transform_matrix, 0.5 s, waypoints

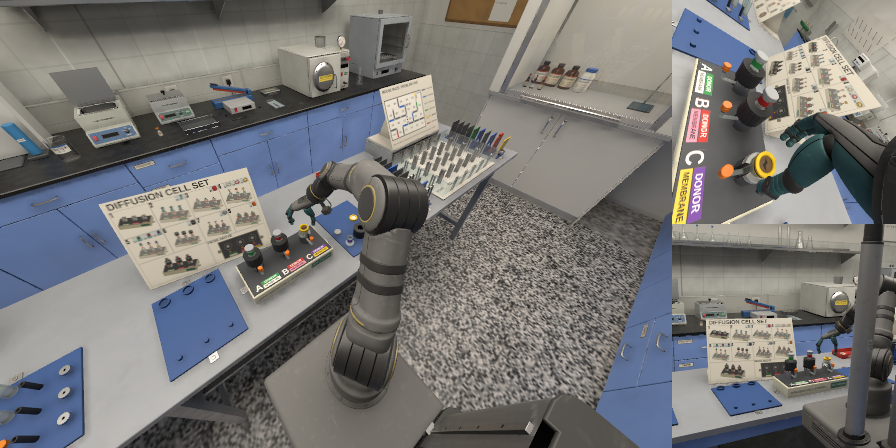R 488 -124 145, 0 0 -100, 70 71 0, 59, tips 13 3 105, 18 75 106, 4 75 106. Base. Camera 2 109 697, 54 -42 -73, -61 -79 0
matrix: -0.712 0.702 0.004 0.488 0.702 0.712 0.002 -0.124 -0.001 0.004 -1.000 0.145; gripper: 0.059; thumb: 0.013 0.003 0.105; index: 0.018 0.075 0.106; middle: 0.004 0.075 0.106
base: 0.000 0.000 0.000

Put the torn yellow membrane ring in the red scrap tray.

matrix: -0.711 0.703 0.004 0.488 0.703 0.711 0.003 -0.125 -0.001 0.005 -1.000 0.123; gripper: 0.047; thumb: 0.013 0.009 0.105; index: 0.018 0.069 0.106; middle: 0.004 0.066 0.106
